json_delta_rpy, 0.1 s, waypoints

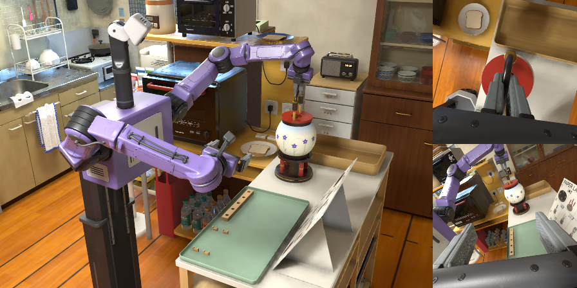R 545 -101 437, -18 97 -15, 96 13 -24, 94. L 451 632 402, -18 38 -91, 98 13 -14, 11. Base. Camera 1147 -1133 1000, -49 77 -41, 85 53 -2

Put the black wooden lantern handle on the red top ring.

{"right": {"position": {"x": -0.1, "y": 0.0, "z": 0.1}}, "left": {"position": {"x": -0.5, "y": -0.7, "z": -2.2}, "grip": 0.00}}
